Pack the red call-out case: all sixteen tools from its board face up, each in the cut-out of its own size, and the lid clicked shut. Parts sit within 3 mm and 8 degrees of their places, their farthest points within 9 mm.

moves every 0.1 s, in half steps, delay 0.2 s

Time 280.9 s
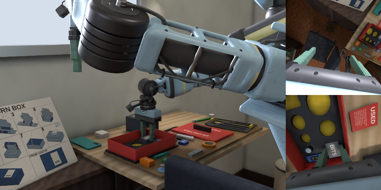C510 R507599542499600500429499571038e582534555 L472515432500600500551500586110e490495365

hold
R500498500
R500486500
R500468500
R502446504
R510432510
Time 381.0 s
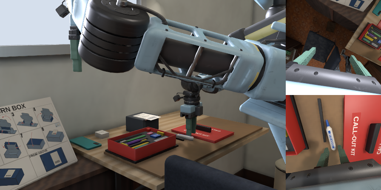C510 R553596547500600500558500581029e624532574 L472515432500600500551500586110e491495365

hold
R500510500
R501518502
R501520502
R500518500
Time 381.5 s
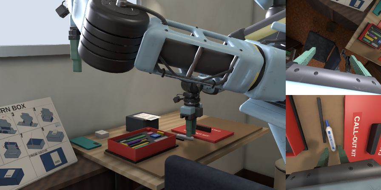C510 R553598547500600500558499581029e624533574 L472515432500600500551500586110e491495365

hold
R500504500
hold
R500500500500500500486
hold
hold
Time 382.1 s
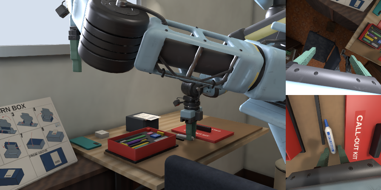C510 R553601547500600500558500581028e624534573 L472515432500600500551500586110e491495365

R500500500500500500496
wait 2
R500492500
R497478499
R487452493500492500500
R474426485500478500500
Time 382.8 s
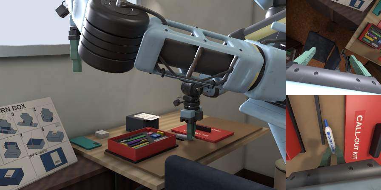C510 R553599547500600500558500581017e624534573 L472515433500600500551500586110e490495365

R463426477500468500500
R458448473500464500500
R456476473500464500500
R455490474500462500500
R455498472500462500500
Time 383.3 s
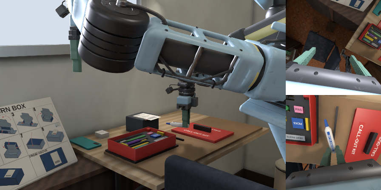C510 R545584542500600501536499593017e613529572 L472515432500600500551500586110e490495365

R457500471501462502500e450494483
R456502473501462502500
R456502473500464500500
R455500472500464500500
R455500472500462500500
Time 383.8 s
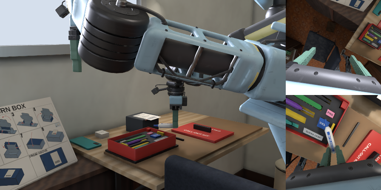C510 R533584535500600501501499600017e600529567 L472515432500600500551500586110e491495365

R456500473500462500500
R456500473499464503500
R456500473499464503500
R456500473500462500500
R455500472500462500500
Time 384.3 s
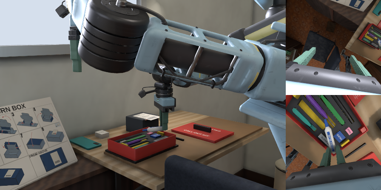C510 R520584528500600501467499594017e588529561 L472515432500600500551500586110e491495365

R455500472501462502500
R457506475501464502500
R460518476500466500500
R472528481500474500500
R485530490
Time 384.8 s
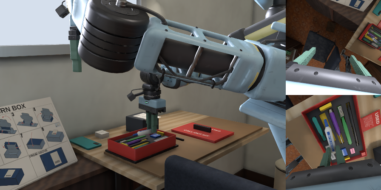C510 R508585520499600501436499577017e577529552 L472515432500600500551500586110e491495365

R495522498501496502500
R500510500
R500502500500500500500
hold
R500500500
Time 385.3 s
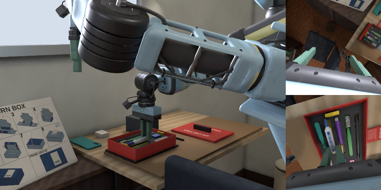C510 R505590518499600501429499570017e575531549 L472515433500600500551500586110e491495365

R501502502
R501506502500502500500
R502510499
R502514499
R500510500
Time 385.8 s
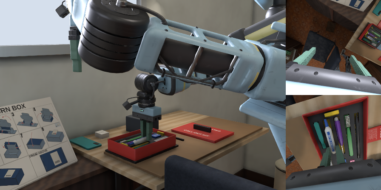C510 R505591519499600501430499571017e575531549 L472515432500600500551500586110e491495365

R500504500
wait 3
R500500500
R500502500500500500510
R500502500500500500505
hold
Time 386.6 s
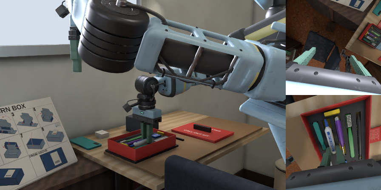C510 R506593518499600501430499571018e575532549 L472515432500600500551500586110e491495365

hold
R500496500
R500484500
R504472503
R513466511500492500500
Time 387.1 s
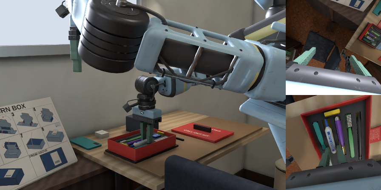C510 R506592518499600501430499571022e575531549 L472515432500600500551500586110e491495365

R526468523499480498500
R539480534499472498500
R549494540500468500500
R550500543500464500500
R550500543500464500500
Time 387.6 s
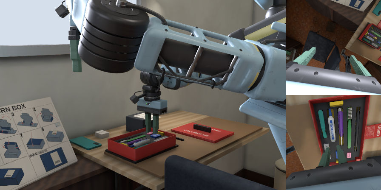C510 R514585525500600501417499556022e583528557 L472515432500600500551500586110e491495365

R550500543500464500500
R550500543500464500500
R550500543499464498500
R552502542499464498500
R552502542500464500500
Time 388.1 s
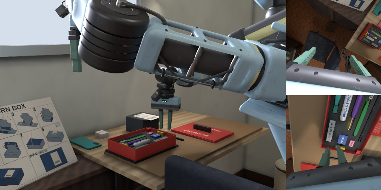C510 R528585537499600501403499525022e598527567 L472515432500600500551500586110e491495365

R550500543500464500500
R550498543500464500500
R549500542500464500500e555484518
R549500542501464497500
R550498543501464497506
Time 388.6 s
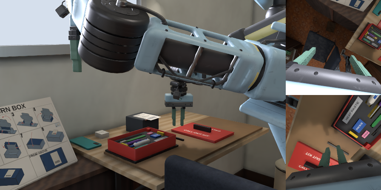C510 R542585548499600500400499491022e614525573 L472515432500600500551500586110e491495365

R550500543500464500500
R550500543500464500500
R550500543500464500500
R552500542500464500500
R552500542500464500500
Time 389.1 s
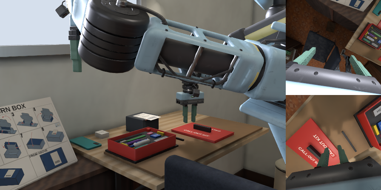C510 R555585560499600500409499458028e630522576 L472515433500600500551500586110e491495365

R549502542500464500500
R546514539500466500500
R539526536500472500500
R526530523501482497500
R511528508
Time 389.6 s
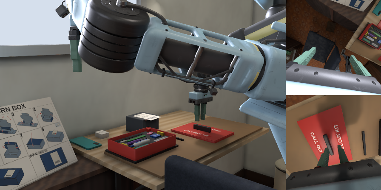C510 R568588571499600500427499432028e644521576 L472515432500600500551500586110e491495365

R501516502500498500500
hold
hold
hold
R500510500
R500522500
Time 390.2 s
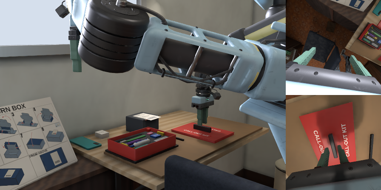C510 R570592572500600500430500429028e645522575 L472515432500600500551500586110e491495365

R500528500
R500526500
R500524500
R500518500
R500510500
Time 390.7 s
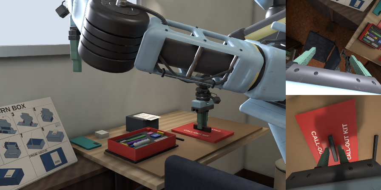C510 R570598572500600500429500429028e644524575 L472515433500600500551500586110e491495365

R500506500
hold
R500502500500500500479
hold
hold
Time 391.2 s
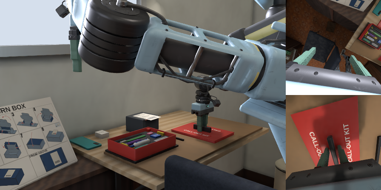C510 R570599572500600500429500429023e644525575 L472515432500600500551500586110e491495365

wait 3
R500494500
R499480498500502500500
R487454489500510500500e495482503
R469426471500520500500e478476505
R454422461500530500500
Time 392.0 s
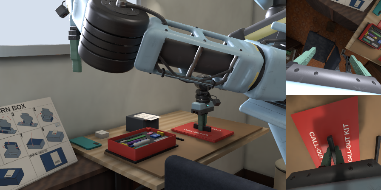C510 R569597571500600500428500430013e643523575 L472515433500600500551500586110e491495365

R449442455500534500500
R445468452500536500500
R447488451500538500500
R445498452500538500500
R445500452500536500500
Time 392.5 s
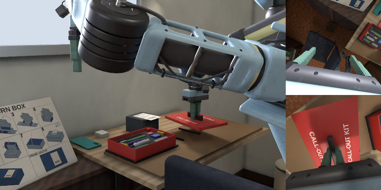C510 R557582560500600500411500455013e630521576 L472515433500600500551500586110e491495365

R447500451498536501500
R447500451499536503500
R448500453501536502500e437502484
R448498453500538500500e436500482
R446498454500538500500e437500479
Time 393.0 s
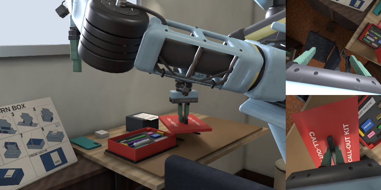C510 R542582547499600500401499488013e612524573 L472515433500600500551500586110e491494365

R447500451500536500500
R447498451501536502500
R447500451500538500500
R448498453500538500500
R448498453498536501500
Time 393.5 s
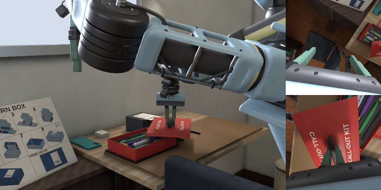C510 R527582535500600501403499523013e595525566 L472515433500600500551500586110e490495365

R448500453499536503500
R447500451501538502500
R447498451500536500500
R448498453500536500500
R457504462500530500500
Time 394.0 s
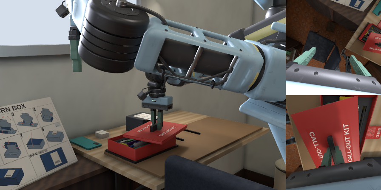C510 R513582522499600501417499556013e579526555 L472515433500600500551500586110e490495365

R474510477500518500500
R490512490
R496506497501502502500
R500500500
hold
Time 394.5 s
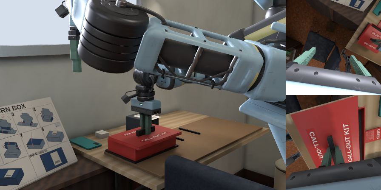C510 R505584515500600501429499570013e573528548 L472515433500600500551500586110e490495365

hold
R496498509
R492500520
R491502530
R488504533
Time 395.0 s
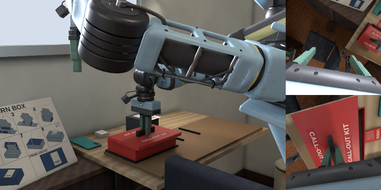C510 R504584516499600501429499570013e573527548 L472515432500600500551500586110e490495365

R488504529
R492506523
R496508514
R498508505
R501508502499500498500
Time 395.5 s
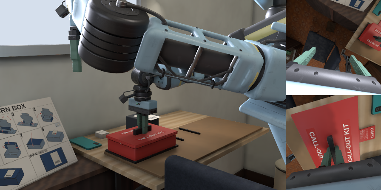C510 R501586523499600501429499570013e574528549 L472515432500600500551500586110e490495365

R500508500
hold
hold
hold
R502504499
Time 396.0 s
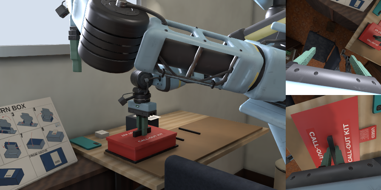C510 R501588524500600500429500570013e573529548 L472515432500600500551500586110e490495365

R500508500
R500510500
R500514500
R500520500
R500528500
R500534500
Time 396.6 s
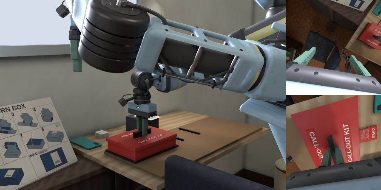C510 R501589524500600501429500570013e573529548 L472515432500600500551500586110e491495365

R500540500
R500542500
R500546500
hold
hold
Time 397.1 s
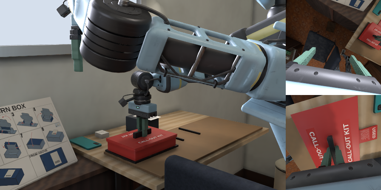C510 R501589524500600501429499570013e573529548 L472515432500600500551500586110e491495365

hold
R500536500
R500524500
R500514500
R500504500
R500500500
R499496498
hold
